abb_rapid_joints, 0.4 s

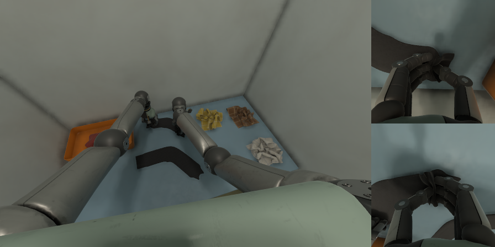R joints 32 -12 -18 54 23 -88 140, 617 -52 817, 0 0 -100, -78 -62 0, 2, tips 0 -8 141, 23 11 145, 0 12 145, -23 11 145. L joints 51 -6 -5 24 -3 -75 -75, 696 138 817, 0 -2 -100, -7 100 -2, 3, tips 0 10 141, 23 -11 144, 0 -11 144, -23 -11 144. Torso joints 849. Base. Head -9 54. Camera 127 -11 1565, 57 -9 -81, -15 -99 0
T_ROB_R: MoveAbsJ [32.3,-12.4,-17.7,53.8,23.0,-87.7,139.9], vmax, fine, tool0;
T_ROB_R: g_MoveTo 2.4;
T_ROB_R: Set_thumb [0.0,-8.3,141.2];
T_ROB_R: Set_index [23.0,10.9,144.7];
T_ROB_R: Set_middle [0.0,11.8,144.8];
T_ROB_R: Set_ring [-23.0,10.8,144.6];
T_ROB_L: MoveAbsJ [50.9,-6.5,-5.0,24.5,-2.8,-75.3,-74.9], vmax, fine, tool0;
T_ROB_L: g_MoveTo 3.1;
T_ROB_L: Set_thumb [0.0,9.5,141.0];
T_ROB_L: Set_index [23.0,-10.9,144.2];
T_ROB_L: Set_middle [0.0,-11.3,144.3];
T_ROB_L: Set_ring [-23.0,-11.0,144.2];
Set_torso [848.8];
Set_base [0.0,0.0,0.0];
Set_head [-8.7,54.3];

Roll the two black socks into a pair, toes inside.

T_ROB_R: MoveAbsJ [33.3,-12.9,-16.9,51.6,22.6,-86.5,140.1], vmax, fine, tool0;
T_ROB_R: g_MoveTo 0.4;
T_ROB_R: Set_thumb [0.0,-4.1,140.5];
T_ROB_R: Set_index [23.0,7.9,144.7];
T_ROB_R: Set_middle [0.0,7.7,145.0];
T_ROB_R: Set_ring [-23.0,7.9,144.6];
T_ROB_L: MoveAbsJ [53.1,-7.0,-5.1,19.8,-2.3,-73.1,-74.9], vmax, fine, tool0;
T_ROB_L: g_MoveTo 0.2;
T_ROB_L: Set_thumb [0.0,5.5,141.0];
T_ROB_L: Set_index [23.0,-10.2,144.5];
T_ROB_L: Set_middle [0.0,-10.2,144.5];
T_ROB_L: Set_ring [-23.0,-10.3,144.4];
Set_base [0.0,0.1,0.0];
